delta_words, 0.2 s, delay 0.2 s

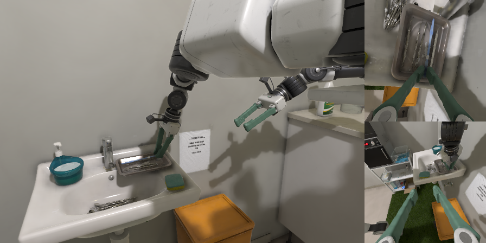R 218 250 811, -81 50 -30, -35 0 94, 45. L -106 394 887, -35 93 9, -40 -23 88, 7. Camera 1236, -1 28 96, 100 2 0

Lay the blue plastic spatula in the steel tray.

R right 0 tipaway 0 L left 1 down 14 away 1 tipaway 0 open 1
